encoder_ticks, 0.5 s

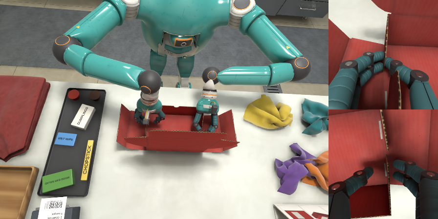R joints 109 59 -67 107 -94 91 -14, 523 -121 46, 13 0 -99, -7 -100 -1, 34, tips 0 -26 146, 12 25 147, -12 25 147. L joints 106 60 -85 130 -156 85 13, 566 106 35, 82 -3 -57, -2 -100 2, 0, tips 0 8 145, 12 -5 146, -12 -6 147. Torso joints 350. Base. Camera 807 -104 742, -44 6 -90, -2 100 7
3283,2724,1289,3266,975,3089,1887,34,0,-26,146,12,25,147,-12,25,147,3248,2734,1079,3530,269,3020,2196,0,0,8,145,12,-5,146,-12,-6,147,350,0,0,2048

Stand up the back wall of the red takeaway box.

3282,2725,1289,3264,975,3088,1883,35,0,-27,146,12,25,147,-12,25,147,3240,2717,1065,3525,236,3045,2208,0,0,-6,138,12,3,142,-12,7,141,350,0,0,2048
